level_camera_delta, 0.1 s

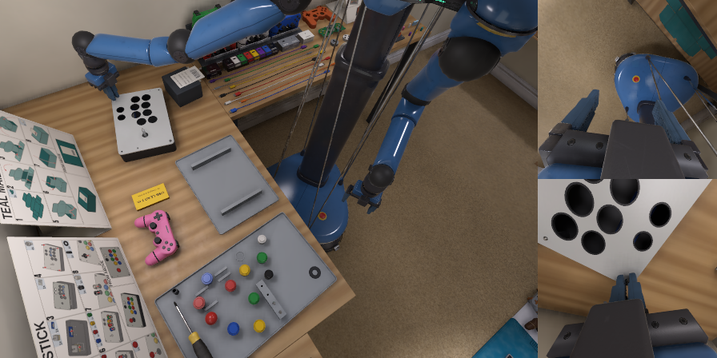R -520 887 813, 0 100 0, -49 0 -87, 9. L 427 1024 458, 0 100 0, -89 0 45, 94. Base. Camera 1734, 7 88 47, 100 -8 0

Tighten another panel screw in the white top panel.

R500500500500552500491 L500500500 B500500500
